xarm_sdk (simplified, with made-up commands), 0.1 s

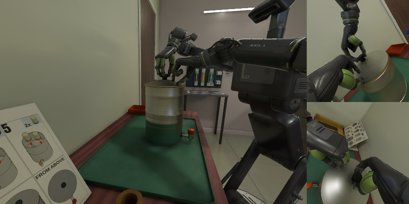R 514 -132 340, 1 0 -100, 90 43 0, 29, tips 14 25 123, 24 67 125, 6 71 125, -10 41 57, -22 41 52. L 492 -61 313, 32 -39 -86, -56 66 -50, 4, tips 15 -33 124, 16 -60 125, 6 -44 75, -10 -40 66, -22 -39 60. Base. Camera 766 503 359, -28 -93 -23, -96 28 1
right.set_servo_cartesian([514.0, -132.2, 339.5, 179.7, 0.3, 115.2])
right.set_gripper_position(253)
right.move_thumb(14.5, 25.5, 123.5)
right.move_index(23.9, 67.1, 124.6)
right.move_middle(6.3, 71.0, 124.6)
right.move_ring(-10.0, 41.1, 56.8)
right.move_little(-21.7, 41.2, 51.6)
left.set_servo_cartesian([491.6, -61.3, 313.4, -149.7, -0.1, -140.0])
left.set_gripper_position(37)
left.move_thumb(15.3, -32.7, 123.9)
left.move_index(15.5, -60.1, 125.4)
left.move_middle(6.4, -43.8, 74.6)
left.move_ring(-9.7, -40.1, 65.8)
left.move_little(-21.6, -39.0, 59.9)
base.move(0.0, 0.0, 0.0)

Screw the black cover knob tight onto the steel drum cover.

right.set_servo_cartesian([514.0, -132.9, 337.4, 180.0, 0.1, 93.7])
right.set_gripper_position(124)
right.move_thumb(16.4, 43.0, 118.6)
right.move_index(22.9, 61.3, 123.1)
right.move_middle(6.0, 59.9, 121.5)
right.move_ring(-10.3, 42.4, 56.0)
right.move_little(-21.5, 41.6, 51.2)
left.set_servo_cartesian([491.3, -61.7, 310.2, -149.8, -0.2, -140.0])
left.set_gripper_position(88)
left.move_thumb(16.9, -27.0, 125.1)
left.move_index(15.2, -60.5, 125.5)
left.move_middle(6.4, -43.6, 74.2)
left.move_ring(-9.8, -40.1, 65.9)
left.move_little(-21.5, -39.0, 60.0)
base.move(0.0, -0.1, 0.0)
